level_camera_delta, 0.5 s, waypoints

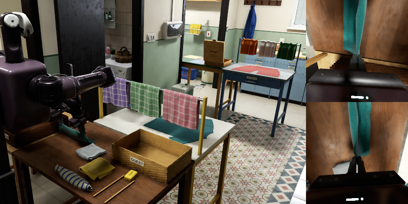R -398 748 1473, 12 98 16, 60 -20 78, 5. L -571 749 1608, 12 98 16, -60 20 -78, 4. Base. Camera 839, 1 34 94, 100 -3 0

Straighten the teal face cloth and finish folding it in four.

R484530479506500496499 L483530479506500496499 B500500500
